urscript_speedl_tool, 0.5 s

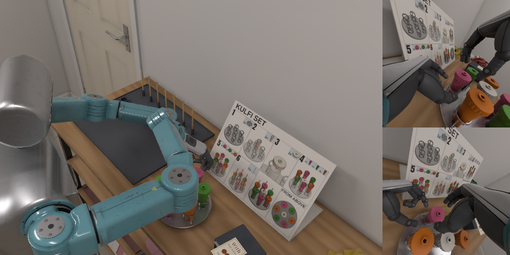R 17 933 851, 0 100 0, 99 0 -13, 55, tips 14 12 124, 21 82 125, 4 82 125. L 13 997 894, -2 43 -90, -100 0 3, 29, tips 15 -16 124, 15 -77 125, 7 -43 74. Base. Camera 1083, 0 67 74, 100 -1 0

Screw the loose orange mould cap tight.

speedl(in_tool([0.002, -0.036, -0.003, -0.01, -0.01, -1.61]), a=5) # right
rq_move(108) # right
set_thumb([0.000, 0.000, 0.000]) # right
set_index([0.000, 0.000, 0.000]) # right
set_middle([0.000, 0.000, 0.000]) # right
speedl(in_tool([-0.010, 0.102, -0.019, 0.03, 0.16, -0.02]), a=5) # left
rq_move(178) # left
set_thumb([0.000, 0.000, 0.000]) # left
set_index([0.000, 0.000, 0.000]) # left
set_middle([0.000, 0.000, 0.000]) # left
set_base([0.000, 0.000, 0.000])
